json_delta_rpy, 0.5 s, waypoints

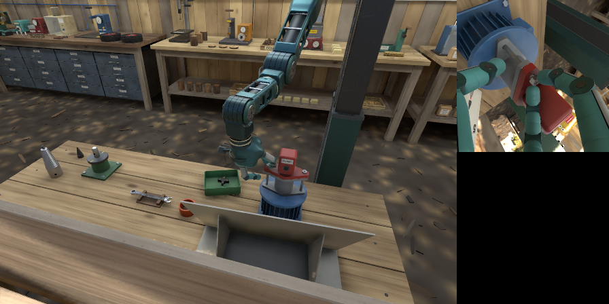R 112 424 207, -42 -55 -72, -44 -57 69, 34, tips 0 -46 153, 13 8 153, -12 7 152. Base. Camera 3 1066 692, 29 -78 -56, -94 -34 -1

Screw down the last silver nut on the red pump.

{"arm": {"position": {"x": 3.3, "y": -7.6, "z": -3.1}, "rotation": {"roll": 0.2, "pitch": 0.0, "yaw": -39.9}, "grip": 0.13, "thumb": {"thumb_x": 0.0, "thumb_y": 0.7, "thumb_z": -0.5}, "index": {"index_x": -4.9, "index_y": -3.0, "index_z": -2.0}, "middle": {"middle_x": 0.9, "middle_y": -0.4, "middle_z": -0.6}}, "base": {"forward": 0.1, "left": 0.0, "turn_left": 0.0}}
